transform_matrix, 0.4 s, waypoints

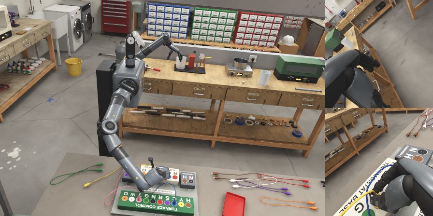R 307 -483 81, -42 59 -69, 89 41 -18, 0, tips 17 35 124, 24 50 125, 6 44 63, -14 43 57. L 331 637 359, 0 0 -100, -100 0 0, 96, tips 17 13 122, 29 -106 123, 6 -107 125, -18 -107 121. Base. Camera 338 -1538 1185, -3 85 -53, 99 8 8
right matrix: -0.176 0.891 -0.418 0.307 0.690 0.414 0.593 -0.483 0.702 -0.184 -0.689 0.081; gripper: 0.000; thumb: 0.017 0.035 0.124; index: 0.024 0.050 0.125; middle: 0.006 0.044 0.063; ring: -0.014 0.043 0.057
left matrix: 0.000 -1.000 0.001 0.331 -1.000 0.000 -0.002 0.637 0.002 -0.001 -1.000 0.359; gripper: 0.096; thumb: 0.017 0.013 0.122; index: 0.029 -0.106 0.123; middle: 0.006 -0.107 0.125; ring: -0.018 -0.107 0.121
base: 0.000 0.000 0.000

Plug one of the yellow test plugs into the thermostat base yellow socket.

right matrix: -0.176 0.891 -0.418 0.308 0.690 0.415 0.593 -0.484 0.702 -0.184 -0.688 0.081; thumb: 0.019 0.051 0.119; index: 0.023 0.038 0.119; middle: 0.006 0.045 0.063; ring: -0.013 0.043 0.056
left matrix: 0.000 -1.000 0.001 0.332 -1.000 0.000 -0.001 0.635 0.001 -0.001 -1.000 0.359
